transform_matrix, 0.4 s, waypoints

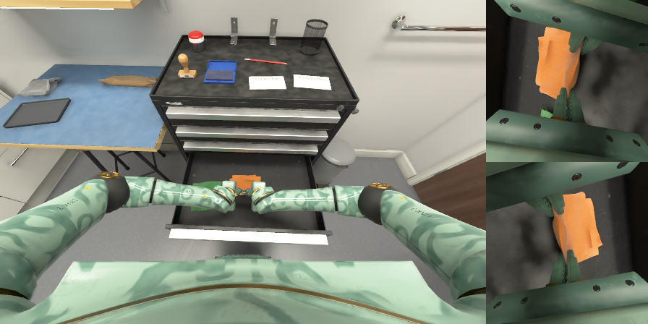R 424 -47 610, 46 13 -88, 89 -3 45, 4. L 426 38 612, 44 -16 -88, -89 3 -46, 4. Base. Head 0 58. Camera 158 0 1303, 53 0 -85, 0 -100 0
right matrix: -0.028 0.890 0.455 0.424 0.991 -0.035 0.129 -0.047 0.130 0.455 -0.881 0.610; gripper: 0.004
left matrix: -0.102 -0.890 0.445 0.426 -0.986 0.032 -0.161 0.038 0.129 -0.455 -0.881 0.612; gripper: 0.004
base: 0.000 0.000 0.000
head: -0.001 1.013

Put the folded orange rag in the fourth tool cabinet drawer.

right matrix: -0.025 0.899 0.437 0.420 0.991 -0.035 0.129 -0.047 0.131 0.437 -0.890 0.608; gripper: 0.000
left matrix: -0.098 -0.899 0.427 0.421 -0.986 0.031 -0.161 0.038 0.132 -0.437 -0.890 0.610; gripper: 0.000
